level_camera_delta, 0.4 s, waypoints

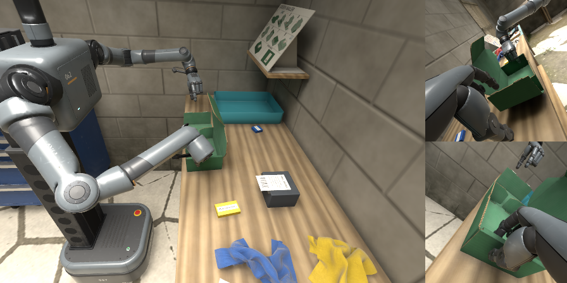R -33 609 674, 1 99 16, -3 -16 99, 0, tips 15 37 123, 24 55 122, 6 46 61, -14 43 57. L -74 493 1064, 12 94 -32, -36 34 87, 50, tips 17 -3 124, 28 -94 125, 6 -44 75, -13 -40 67. Base. Camera 662, 3 59 80, 100 -5 0

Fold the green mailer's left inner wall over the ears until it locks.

R500509499500500502500t507534483i498476486m500499502r500500500 L502511490494506498474t500481500i498518500m500500500r500500501 B500500500
